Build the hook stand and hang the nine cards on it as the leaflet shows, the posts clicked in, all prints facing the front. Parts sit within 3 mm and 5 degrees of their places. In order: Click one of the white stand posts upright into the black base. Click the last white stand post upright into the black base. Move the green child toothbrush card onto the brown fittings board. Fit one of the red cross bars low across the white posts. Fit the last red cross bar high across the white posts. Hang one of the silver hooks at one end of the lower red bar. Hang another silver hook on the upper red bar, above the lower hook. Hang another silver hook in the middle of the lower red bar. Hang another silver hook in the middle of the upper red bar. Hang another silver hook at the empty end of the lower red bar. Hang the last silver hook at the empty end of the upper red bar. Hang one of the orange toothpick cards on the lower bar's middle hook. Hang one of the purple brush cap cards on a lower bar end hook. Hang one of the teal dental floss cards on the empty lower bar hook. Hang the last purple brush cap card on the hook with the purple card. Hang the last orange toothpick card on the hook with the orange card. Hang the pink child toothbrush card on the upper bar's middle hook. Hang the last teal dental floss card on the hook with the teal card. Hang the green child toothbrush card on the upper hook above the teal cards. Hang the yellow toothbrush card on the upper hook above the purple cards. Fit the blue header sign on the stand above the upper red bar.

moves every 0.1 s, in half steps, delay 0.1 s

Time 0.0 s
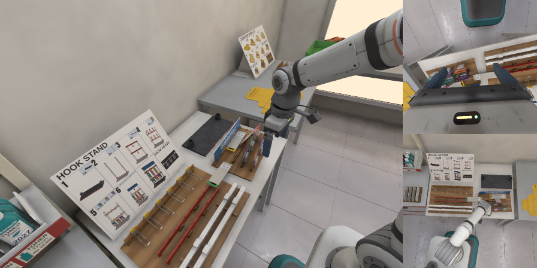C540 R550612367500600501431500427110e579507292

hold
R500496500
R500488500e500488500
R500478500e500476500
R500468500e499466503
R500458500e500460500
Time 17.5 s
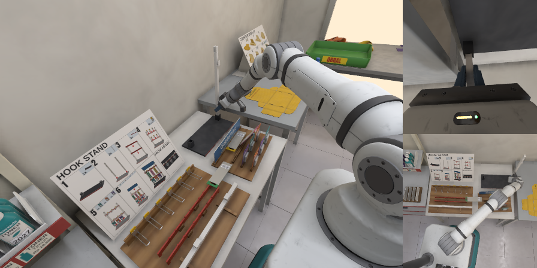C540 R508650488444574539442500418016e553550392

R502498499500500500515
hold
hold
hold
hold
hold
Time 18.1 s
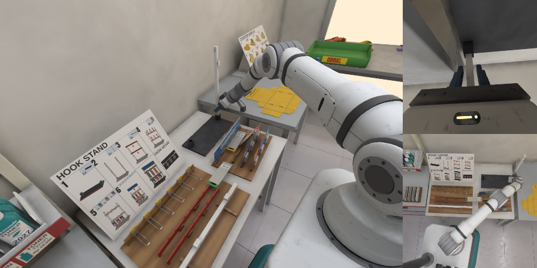C540 R508649488444574539442500418031e553550392

R506492494
R514482489
R527468483
R536462474497502499500
R539470468494504499500
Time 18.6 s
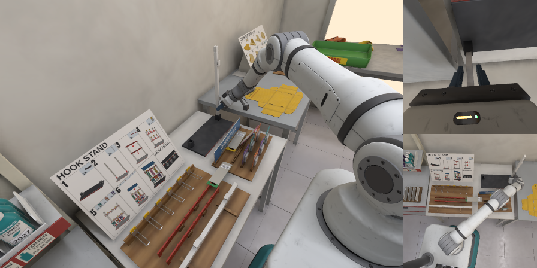C540 R512645485445574539442500418031e555544392

R536484460491506497500
R518496443485510495500
R497500426481514496500
R482502407476516496500
R477502395473518496500
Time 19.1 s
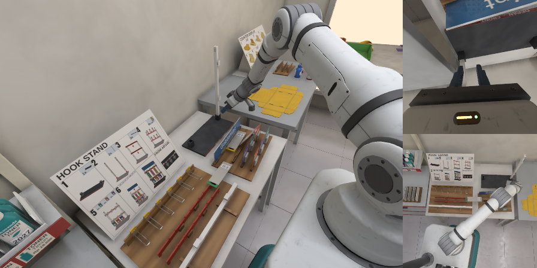C540 R517642469450580534435491425031e556528389

R477502391473518496500
R474500390473518496500
R472500392473518496500
R472502392472518494500
R472502392472518494500
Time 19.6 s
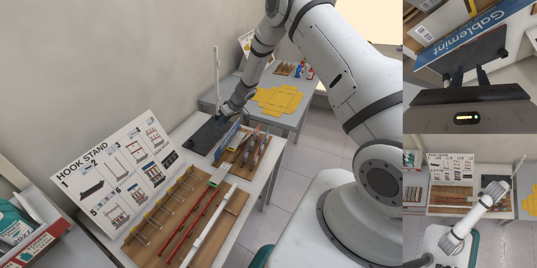C540 R511642440458588522422478441031e548513381

R472500392473518496500
R472500392473518496500
R471500393473516496500
R470500391473516496500
R470498391473518496500
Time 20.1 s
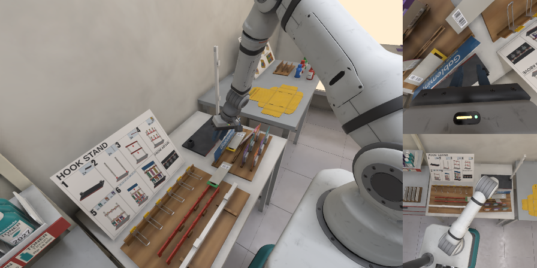C540 R503642411465593506413470462031e539504373

R471498393473518496500
R469498394475518497500
R468500392475518497500
R468498392473518496500
R471498393473518496500
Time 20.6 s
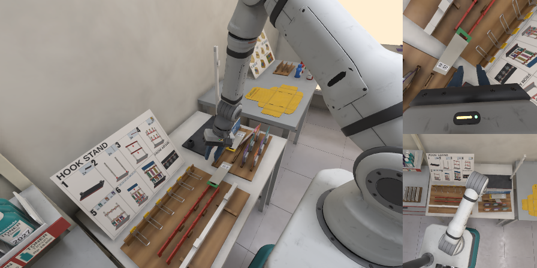C540 R495642382468594489407466485031e529499365

R472500394473518496500
R470500395473516496500
R468500396473516496500
R468500396475518497500
R470502395475518497500
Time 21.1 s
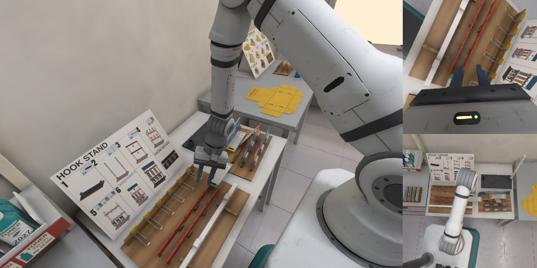C540 R487642353469591472405470509031e518498357

R470502398473518496500
R469504401473518496500
R471506400475518497500
R472506401475518497500
R471508404473518496500
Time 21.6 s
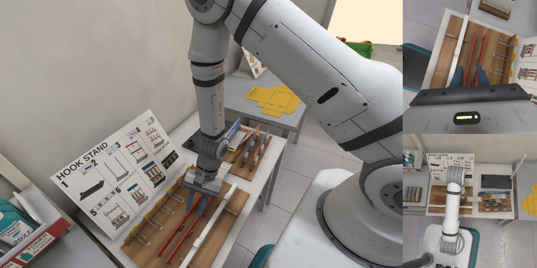C540 R479644325466583457408478532031e505502348

R469512405473518496500
R471518407472520497500
R474522412472520497500
R478528429475518497500
R482532447479516497500
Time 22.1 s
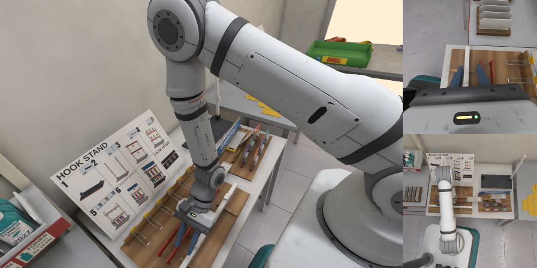C540 R470649299459571443415494553031e488515336

R489530469484512498500
R496522486490506499500
R499512496496502501500
R500504500
hold
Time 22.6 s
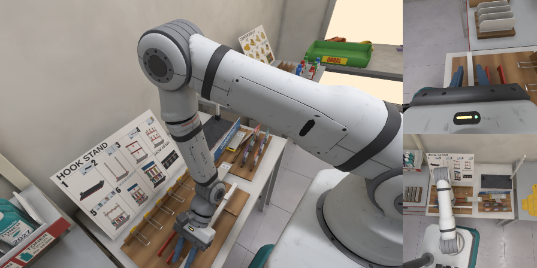C540 R469654295457567440418499558031e484523336

hold
R500510500
R500524500
R500538500
R501546502
R503540501
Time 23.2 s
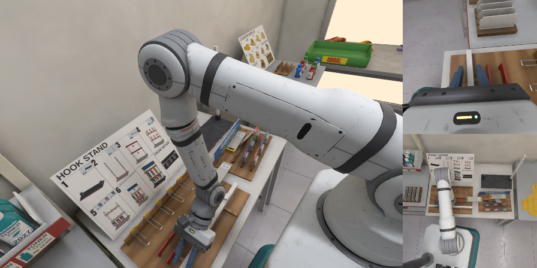C540 R469659295457567440418499558031e483528336

R500528500
R500514500
hold
R500500500
R500500500500500500469
hold
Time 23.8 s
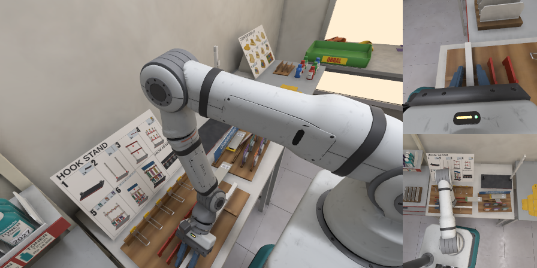C540 R469666295457567440418499558031e481535337

hold
hold
hold
hold
hold
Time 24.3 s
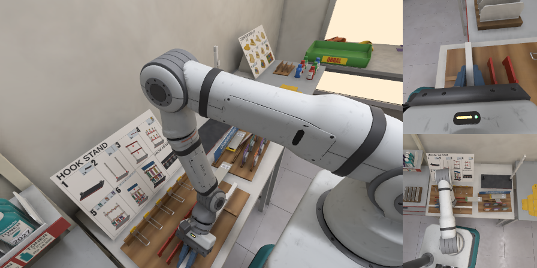C540 R469666295457567440418499558016e481535337

hold
R500488500
R500474500
R501456502507496500500
R502440506516490502500
R503436522523484502500
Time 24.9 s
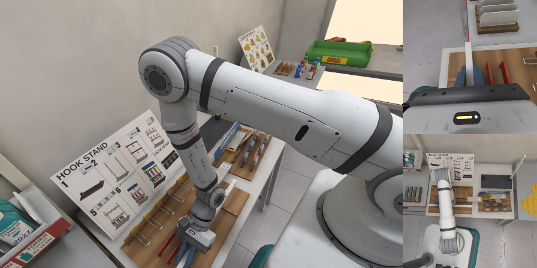C540 R469657295458569442417496555016e484525335

R503440541528480503500
R504450557529480505500
R503458567529478505500
R504464576531478504500
R504468583531478504500
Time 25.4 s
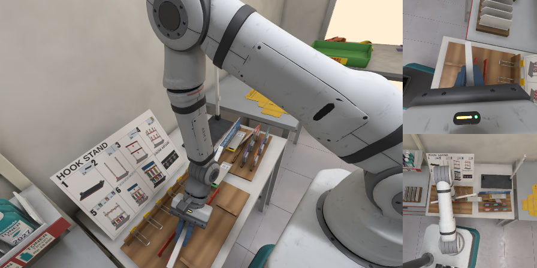C540 R470644311465582454408480534016e495504336

R503474586531480504500
R503476589532480505500
R502478594532478505500
R503480596532478505500
R504482598532480505500
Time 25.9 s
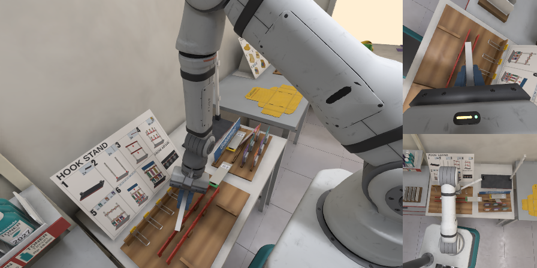C540 R471638333468590470405470510016e504496339

R502482599532480505500
R503482600531480504500
R503484603531478504500
R501484604532478505500
R501486604532480505500
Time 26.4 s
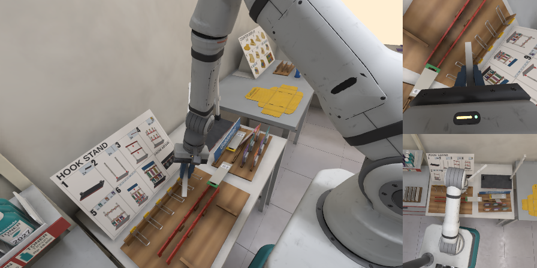C540 R471634360468594490408467481016e512492345

R501486604532480505500
R503486603532480505500
R501484604532480505500
R500484603532478505500
R500486603532478505500
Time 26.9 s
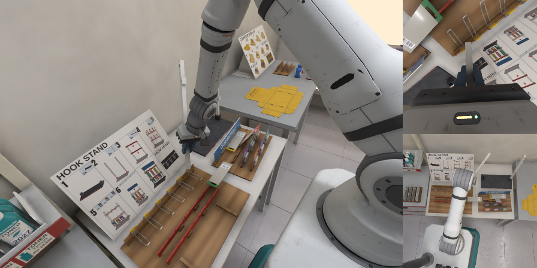C540 R472631388463592510416471455016e519492352

R499488601532478505500
R499488598532478505500
R499490598530478506500
R498492597530478506500
R498496592532478505500
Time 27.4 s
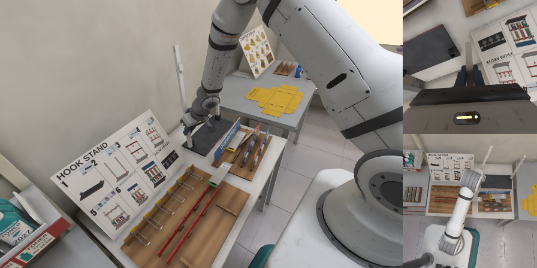C540 R472628415455585527428484432016e523497360

R496502579529480505500
R494510564525482505500
R493528540522486505500
R493542519517490504500
R496538505
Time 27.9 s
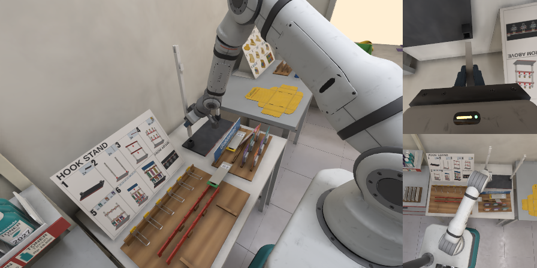C540 R470633432446575538441499419016e525507369

R497526499503498501500
R501514497
hold
hold
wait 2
R500500500
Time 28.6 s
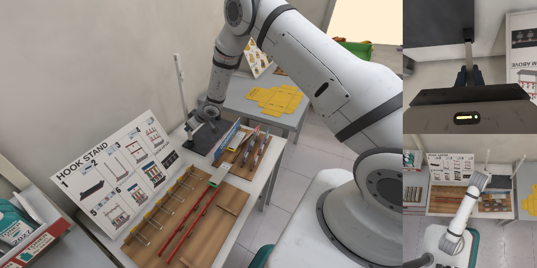C540 R469638432446574539442500419016e524513372

R498504501499500503500
R500508500
R500512500
R502518499
R501524497
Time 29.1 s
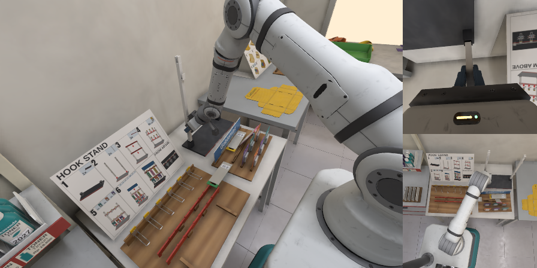C540 R469640432445574539442499419016e524515373

R500530500
R499534498
R501530497
R501520497
R502510499
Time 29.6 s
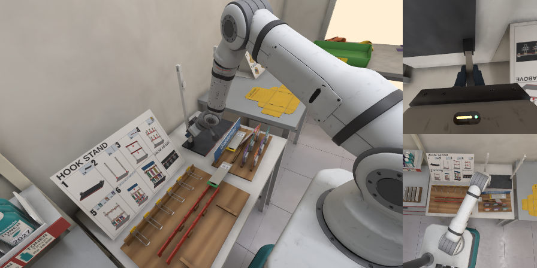C540 R469649432445574539442500419016e522521375

hold
hold
R499508498
R499516498
R501524497
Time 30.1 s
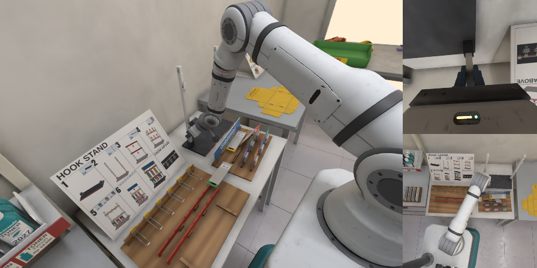C540 R469649432444573539442500419016e522523375

R501532497
R499532498
hold
R501522497
R501514497
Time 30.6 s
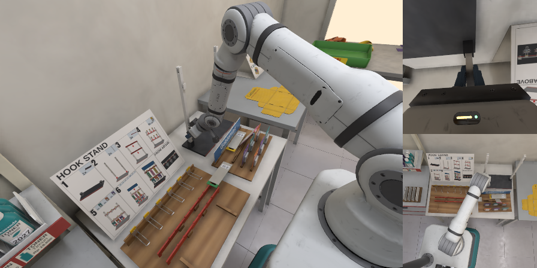C540 R469650432444573540442500419016e522524376

R501504497
R501496497
R501494497
hold
hold
R502496499500500500500
